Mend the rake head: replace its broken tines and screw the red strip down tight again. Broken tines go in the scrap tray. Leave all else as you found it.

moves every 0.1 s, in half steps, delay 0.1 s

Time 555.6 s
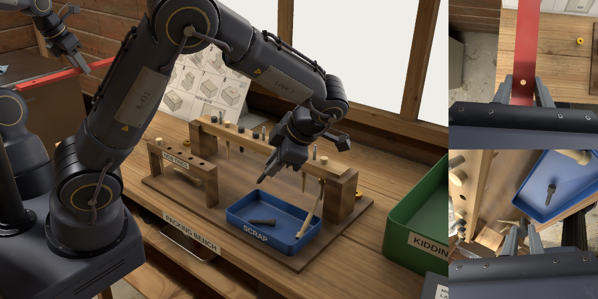C528 R521624454459582539477532408016e487529409 L394600565530591530572500430035e332519489

R480528467478560554500
R486538475486536533500
R490550481494516515500
R495550490
R498540495498500499512e523522496
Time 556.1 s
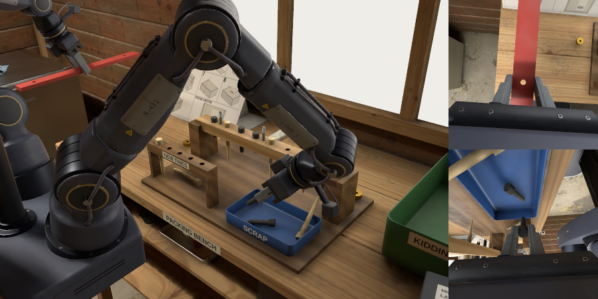C528 R517637445449570549430500428016e496537409 L394600565530591530572500430035e332519489

R498522499
hold
hold
R498498499
hold
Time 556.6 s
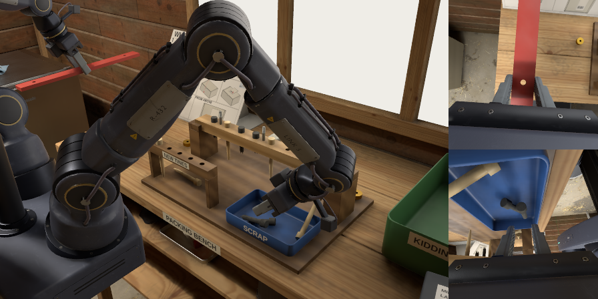C528 R517641445449571549431500428028e498538408 L394600565529591530572500430035e332519489

hold
hold
hold
hold
R498482499
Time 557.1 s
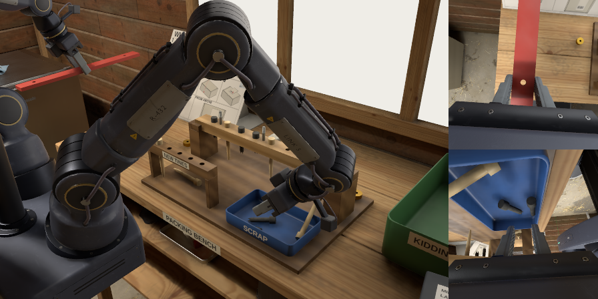C528 R517641445449571549431500428028e498538408 L394600565529591530572500430035e332519489

R500468500500502500500
R506466500496508499500
R519470505491520497500
R539484510481548493500
R557500513472574490500
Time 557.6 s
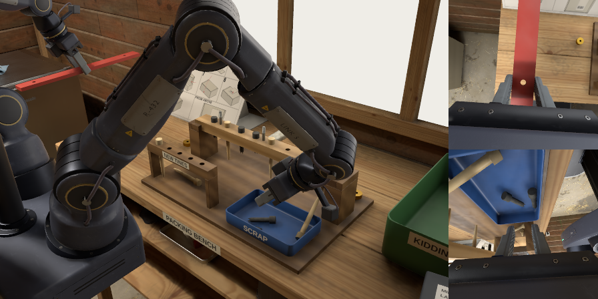C528 R519634446454573550425498434028e493534408 L394600565529591530572500430035e332519489

R569504515476590491500
R577504516485600490500
R578504514497602490500
R576500513510600491500
R560500510514580490500
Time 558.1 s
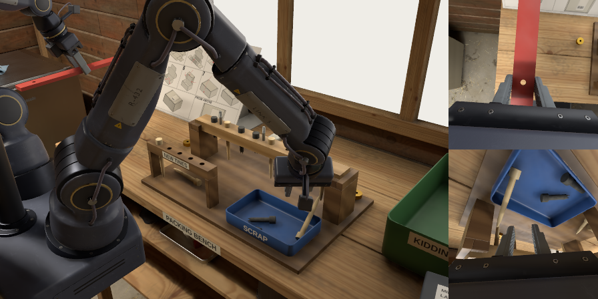C528 R538635451506584554401499513028e484527408 L394600565529591530572500430035e332519489

R543500505514556492500
R521498501508530496500
R504498500503508499500
hold
hold
